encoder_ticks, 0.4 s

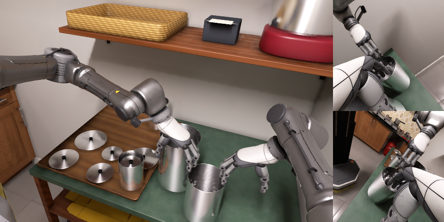R joints 61 41 -52 81 103 -84 -70, 655 -150 196, 2 -5 -100, -44 90 -5, 93, tips 10 -4 134, 25 105 135, 6 105 135, -11 106 131. L joints 60 50 -72 122 56 -54 25, 558 45 202, -2 4 -100, -46 89 5, 93, tips 10 4 134, 25 -105 135, 6 -106 135, -11 -106 132. Torso joints 892. Base. Camera 153 -344 733, 58 62 -52, 75 -66 5
2739,2515,1460,2971,3216,1089,1246,93,10,-4,134,25,105,135,6,105,135,-11,106,131,2729,2612,1228,3431,2689,1428,2330,93,10,4,134,25,-105,135,6,-106,135,-11,-106,132,892,0,0,2048

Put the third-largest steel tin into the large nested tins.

2744,2517,1443,2987,3221,1110,1264,93,9,-4,134,24,105,135,6,105,135,-11,107,131,2749,2593,1209,3401,2708,1440,2316,93,10,4,134,24,-105,135,6,-106,135,-11,-106,131,890,0,0,2048
